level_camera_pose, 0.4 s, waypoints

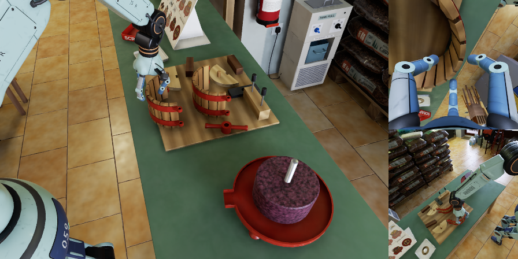R -178 622 754, -16 99 -2, -98 -16 -13, 64, tips 0 -40 146, 34 20 147, -35 20 147. Base. Camera 1491, -2 74 67, 100 3 0
R455656438484599498402484487064t500500500i500500500m500500500 B500500500

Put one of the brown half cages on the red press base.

R455657438484599498402484487059t500508500i495497501m506497500
